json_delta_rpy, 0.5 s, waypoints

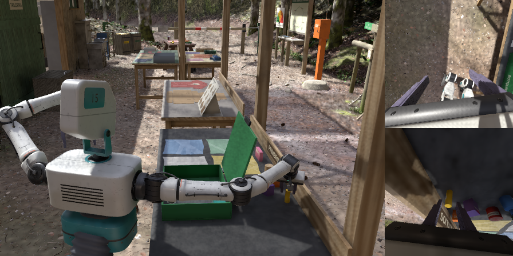R 501 -739 72, 59 -4 -81, 8 100 0, 43. L 380 270 258, 0 0 -100, 50 -87 0, 128. Base. Camera -1057 -645 903, 92 22 -33, 24 -97 1

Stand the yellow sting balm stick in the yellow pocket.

{"right": {"position": {"x": 16.1, "y": -1.4, "z": -22.1}, "rotation": {"roll": -0.4, "pitch": 0.5, "yaw": 0.3}}, "left": {"position": {"x": -0.1, "y": 0.7, "z": -0.3}}}
